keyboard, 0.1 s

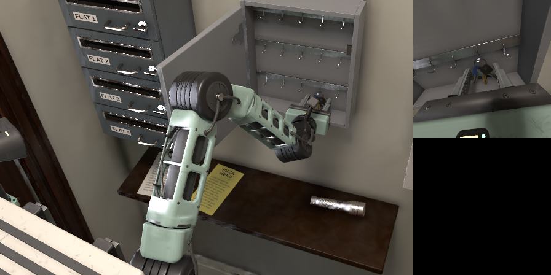R 203 966 1129, 41 14 90, 91 1 -42, 50. Camera 2272, -8 69 72, 99 12 0

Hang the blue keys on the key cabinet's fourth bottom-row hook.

> z26
